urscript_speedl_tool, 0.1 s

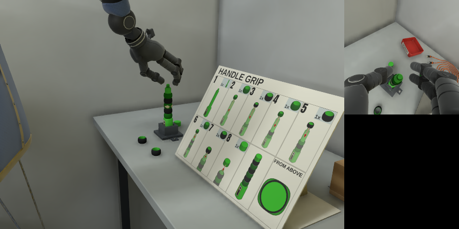R -16 227 1055, 47 72 50, 85 -22 -48, 37, tips 0 -31 177, 15 29 178, -15 29 178. Camera 431, 0 32 95, 100 0 0

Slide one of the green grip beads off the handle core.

speedl(in_tool([-0.070, -0.026, 0.081, 0.00, 0.00, 0.00]), a=5)
rq_move(199)
set_thumb([0.000, 0.017, -0.001])
set_index([0.000, 0.000, 0.000])
set_middle([0.000, 0.000, 0.000])
